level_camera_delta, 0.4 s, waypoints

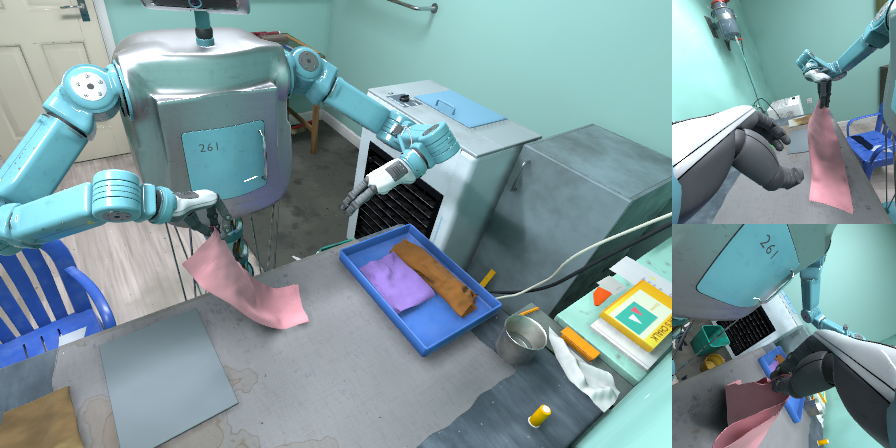R -197 541 598, 33 94 9, 60 -28 75, 0, tips 13 39 125, 23 48 125, 2 48 126. L 85 494 667, -52 85 6, 53 27 80, 40, tips 15 -19 124, 21 -74 125, 4 -74 125. Base. Camera 814, 6 64 77, 100 -9 0

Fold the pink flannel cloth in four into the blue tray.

R500500500500500500500t504526489i496484493m503491495 L500500500500500500499t500500500i500500500m500500500
